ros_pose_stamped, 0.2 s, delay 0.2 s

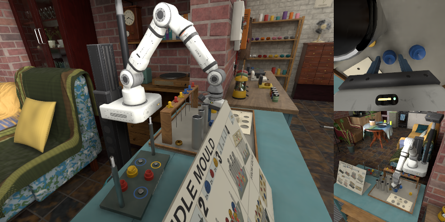R 572 -65 32, 0 0 -100, -86 51 0, 51. Base. Camera 667 -841 416, -38 84 -39, 92 40 -5
pose: {position: {x: 0.5723, y: -0.0655, z: 0.0320}, orientation: {x: -0.495, y: 0.869, z: 0.002, w: 0.001}}
gripper: {position: 0.0509}
base: {forward: 0.0000, left: 0.0000, turn_left: 0.000}

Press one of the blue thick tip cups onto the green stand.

pose: {position: {x: 0.5724, y: -0.0655, z: 0.0258}, orientation: {x: -0.495, y: 0.869, z: 0.001, w: 0.002}}
base: {forward: 0.0002, left: 0.0000, turn_left: 0.000}
